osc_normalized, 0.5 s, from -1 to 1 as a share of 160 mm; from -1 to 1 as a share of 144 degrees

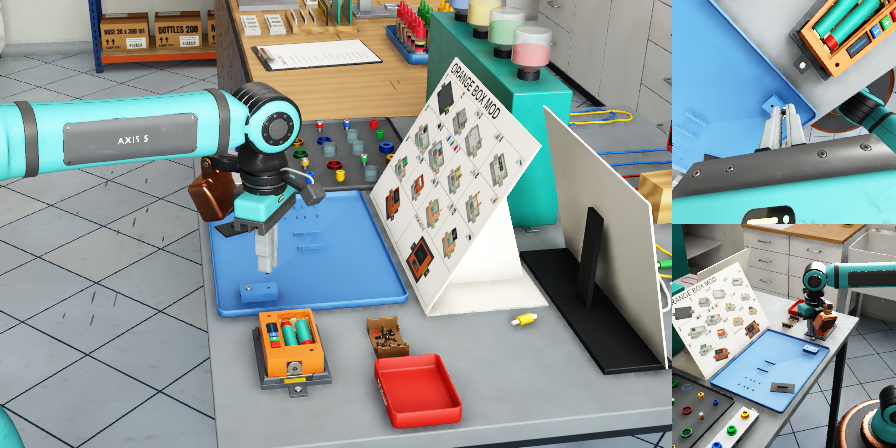R 411 152 80, 0 1 -100, -47 -88 -1, 8. Camera 354 -1066 756, 11 89 -45, 99 -12 1

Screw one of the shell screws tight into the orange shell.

[-0.024, -0.432, -0.032, 0.001, 0.003, 0.140, 0.99]
